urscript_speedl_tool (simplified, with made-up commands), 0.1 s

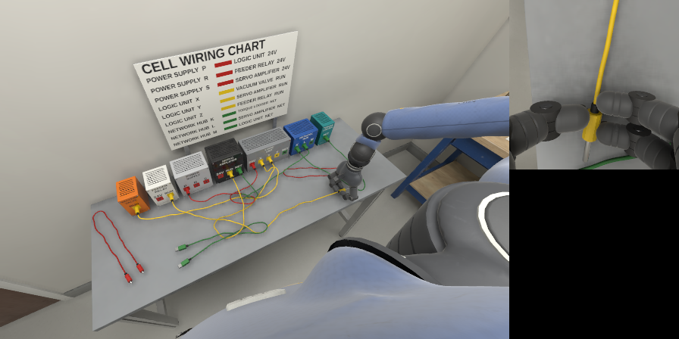R 372 812 513, 0 100 0, -42 0 91, 5, tips 0 -16 159, 15 11 160, -15 13 160. Base. Head -26 52. Camera 829, 0 79 62, 100 0 0

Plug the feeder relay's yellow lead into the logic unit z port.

speedl(in_tool([0.000, -0.003, -0.103, 0.00, 0.00, 0.00]), a=5)
rq_move(255)
set_thumb([0.000, 0.000, 0.000])
set_index([0.000, -0.009, -0.004])
set_middle([0.000, 0.000, 0.000])
set_base([0.000, 0.000, 0.00])
set_head([0.00, 0.00])
